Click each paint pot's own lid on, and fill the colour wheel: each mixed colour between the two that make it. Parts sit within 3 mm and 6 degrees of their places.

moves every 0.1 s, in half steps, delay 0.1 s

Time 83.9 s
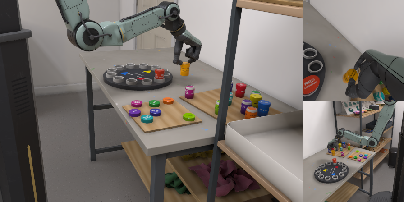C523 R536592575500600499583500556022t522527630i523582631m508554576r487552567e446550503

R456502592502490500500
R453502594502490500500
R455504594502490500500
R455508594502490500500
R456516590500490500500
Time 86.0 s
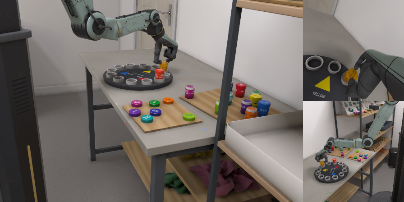C523 R519604610500600500575500566021t523528629i523583631m508554576r487552567e446546519

Rt500500501i500499500
Rt500499500i500501500
hold
Rt500498500i500502500
Rt500498500i500502500
Rt500495500i499506500m500500501r500500501
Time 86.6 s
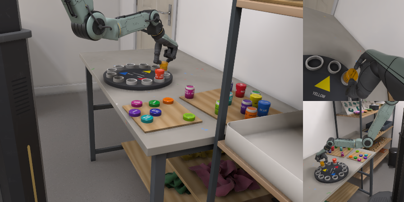C523 R519604610500600500575500566024t522526630i523584631m508554576r487552567e446546519

Rt499494502i499507501m500499506r500498505
Rt499497501m500500507r500498506
Rm500500507r500499506
R503488480m500500506r500499506
R507466446500506500500m500499505r500499506
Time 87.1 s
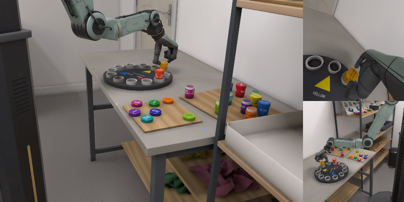C523 R519604609500600500575500566032t522521631i522591632m508554585r487550575e446546518

R510462416500510500500m500499504r500498505
R513476400500510500500
R515490395500510500500
R515496395500512500500m500500501
R513502394498512500500
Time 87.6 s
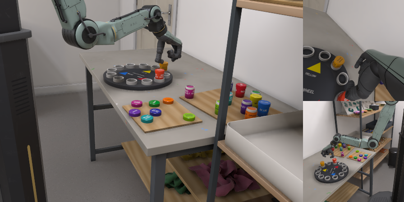C523 R523597583500600501581499559031t521522631i522591632m508553589r487548580e438552502

R513504394498510501500
R513506394498510501500
R515508395498512500500
R514510396498512500500
R514510396498510500500
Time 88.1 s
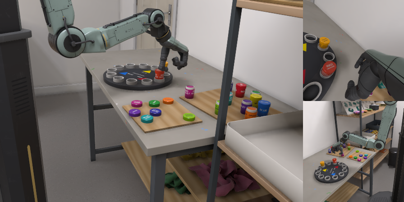C523 R527599553500600501587499550031t521522631i522591632m508553590r487548580e430555490

R515512395500510500500
R513514394500512500500
R512514396498512500500
R514516398498510500500
R514516398498510500500
